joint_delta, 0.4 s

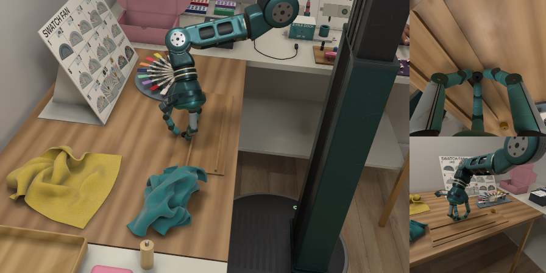R joints -16 3 73 38 -89 70, 332 142 21, 0 0 -100, 51 -86 0, 26, tips 0 -22 152, 18 10 152, -19 11 152. Torso joints 834. Base. Camera 196 1151 766, 6 -80 -60, -99 -13 7

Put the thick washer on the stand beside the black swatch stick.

R499501498501502500487t500507500i494497500m506497499 B500500500
